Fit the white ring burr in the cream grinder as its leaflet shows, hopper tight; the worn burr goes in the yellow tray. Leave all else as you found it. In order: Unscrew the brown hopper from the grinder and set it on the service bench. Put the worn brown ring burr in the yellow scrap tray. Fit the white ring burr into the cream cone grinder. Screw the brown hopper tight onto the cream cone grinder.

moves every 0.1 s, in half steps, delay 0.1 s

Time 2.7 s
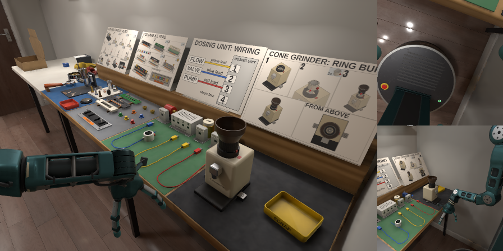C530 R457639364512599504555497416148t500416653i573542653m427542653e405556318

hold
R518472506501506492500t500506500i495497500m505497500
R547428516504514480500t500512500i490494500m510494500
R566398524506520474500t500511500i490494500m510494500
R570392524508524473500t500509500i491495500m509495500
R570392522512526475500t500506500i491495500m509495500
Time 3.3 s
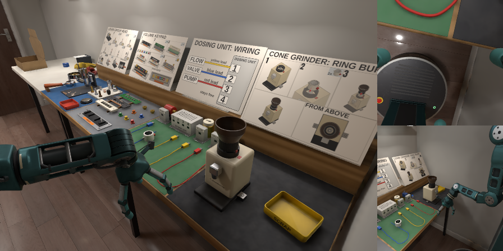C530 R467622367526596506544493411128t500428653i562536653m438536653e403555317

R568390522514526475500t500505500i497498500m503498500
R568390524514528477500t500505500i497498500m503498500
R568388524516528477500t500498500i496498500m504498500
R566388524520528480500t500506501i484491500m516491500
R564388522522528480500t500501500i499499500m501499500
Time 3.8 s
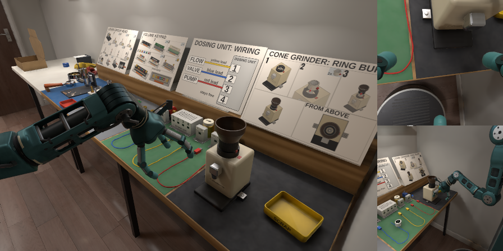C530 R486593373548587509519499402112t500433653i555532653m445532653e405556318

R564388522524528482500t500506500i495497500m505497500
R562388522528526482500t500500499i507504499m493504499
R562386522530526483500
R562386522529526485500
R545414516521518488500m498501500
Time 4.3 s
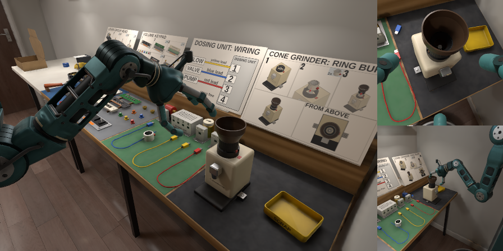C530 R504562379564576515496522403107t500437653i553531652m447531652e416556324

R521460508510508495500
hold
hold
hold
hold
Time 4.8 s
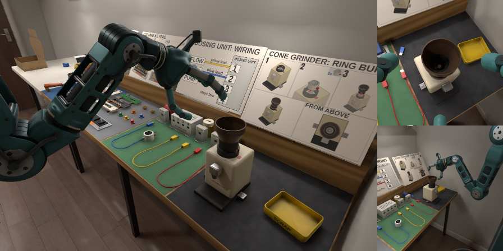C530 R508553381567572516491530405109t500437653i555531652m445532652e422556328

B499500500
B491500500
B481500500
B477500500
B484500500
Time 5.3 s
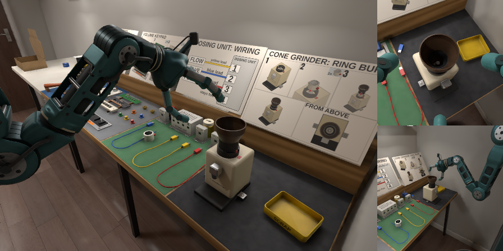C530 R505554378567573516491529405109t500437653i555531652m445531652e419556325

hold
hold
hold
hold
hold
